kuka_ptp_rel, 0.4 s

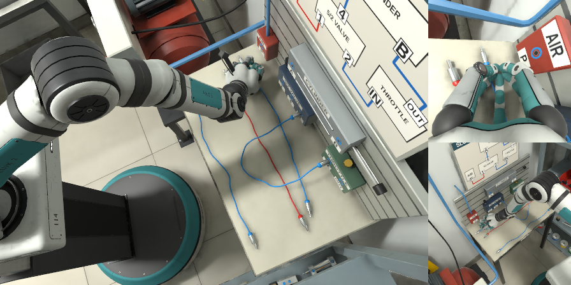R joints -15 67 89 -65 -40 136, 689 318 34, 40 71 -58, 74 -62 -25, 8, tips 0 -12 147, 12 -4 147, 7 10 147, -7 10 147, -12 -4 147. Torso joints 780. Camera 594 -171 884, -8 31 -95, 96 -23 -16

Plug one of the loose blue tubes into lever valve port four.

PTP_REL {A1 -0.38, A2 2.14, A3 -1.93, A4 0.66, A5 0.05, A6 -0.40}
GRIP(6.5)
